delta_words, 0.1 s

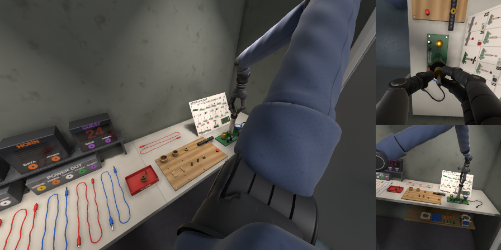R 356 465 897, 0 100 1, -59 -1 81, 14, tips 0 -21 176, 15 17 178, -15 15 178. Base. Head -57 33. Camera 701, 0 55 83, 100 0 0

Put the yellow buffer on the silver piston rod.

R up 1 open 3t500498500i500502500m500502500 B500500500
